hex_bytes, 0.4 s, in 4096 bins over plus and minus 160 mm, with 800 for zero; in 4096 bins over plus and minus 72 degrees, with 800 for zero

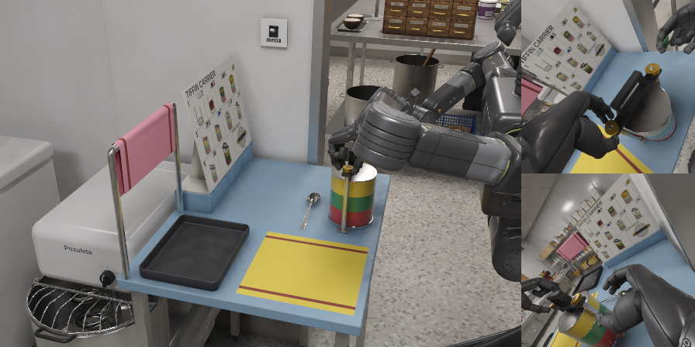R 316 654 1484, -40 21 -89, -91 0 41, 40, tips 15 20 124, 24 75 125, 6 74 125, -10 41 66, -21 39 59. L 221 626 1275, 0 100 0, 67 0 -74, 29, tips 15 -25 124, 23 -69 125, 6 -68 125, -10 -41 61, -22 -39 56. Base. Camera 1642, 0 45 89, 100 0 0

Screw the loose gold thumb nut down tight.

7FD7FF7F78008008009518008008008008008008008008008008008008008008007FB7FC7FB7FC8102D6B2C80080080080080E800800800800801803822800800800800800800
